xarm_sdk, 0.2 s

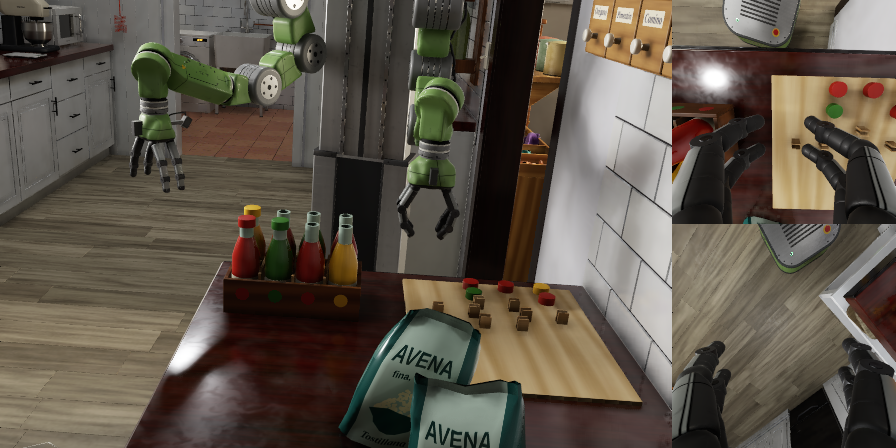R 418 -350 164, 0 0 -100, 49 87 0, 126, tips 18 -74 147, 18 74 147, -18 74 147, -18 -74 147. L 444 275 150, 1 -1 -100, -25 97 -1, 44, tips 19 30 147, 18 -30 146, -18 -30 146, -18 30 147. Base. Camera 1736 460 604, -91 -26 -33, -30 95 6
right.set_servo_cartesian([418.1, -350.2, 164.0, 180.0, 0.1, 150.6])
right.set_gripper_position(850)
right.move_thumb(18.4, -73.9, 146.7)
right.move_index(18.4, 73.7, 146.7)
right.move_middle(-18.4, 73.7, 146.7)
right.move_ring(-18.4, -73.7, 146.7)
left.set_servo_cartesian([443.6, 274.8, 150.0, -179.5, 0.2, -165.4])
left.set_gripper_position(295)
left.move_thumb(18.6, 29.9, 146.8)
left.move_index(18.4, -29.9, 146.4)
left.move_middle(-18.4, -29.7, 146.3)
left.move_ring(-18.4, 29.8, 146.8)
base.move(0.0, 0.0, 0.0)

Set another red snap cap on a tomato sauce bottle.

right.set_servo_cartesian([418.1, -350.5, 163.9, 180.0, 0.1, 150.6])
right.move_index(18.4, 73.6, 146.7)
right.move_middle(-18.4, 73.6, 146.7)
right.move_ring(-18.4, -73.6, 146.7)
left.set_servo_cartesian([418.3, 311.9, 114.5, -180.0, 0.1, -165.3])
left.set_gripper_position(298)
left.move_thumb(18.6, 29.9, 146.7)
left.move_index(18.4, -30.4, 146.3)
left.move_middle(-18.4, -30.7, 146.2)
left.move_ring(-18.4, 29.8, 146.7)
base.move(0.0, 0.2, 0.0)
